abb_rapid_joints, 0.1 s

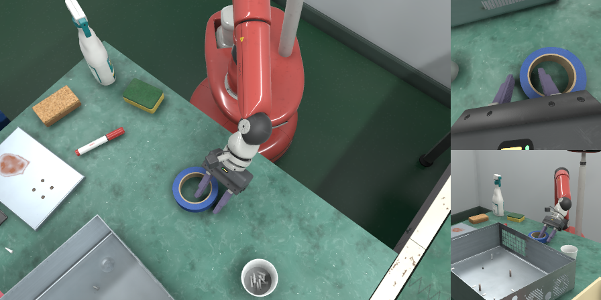R joints 29 7 23 103 -48 43 -111, 585 -175 20, 49 -53 -69, -74 -68 0, 50. Torso joints 195. Camera 911 -165 1047, -41 4 -91, 10 99 0
MoveAbsJ [29.1,6.9,23.5,102.7,-48.5,43.3,-111.0], vmax, fine, tool0;
g_MoveTo 50.2;
Set_torso [195.0];

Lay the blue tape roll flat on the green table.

MoveAbsJ [29.0,7.0,23.5,102.5,-48.7,43.9,-110.5], vmax, fine, tool0;
g_MoveTo 10.2;
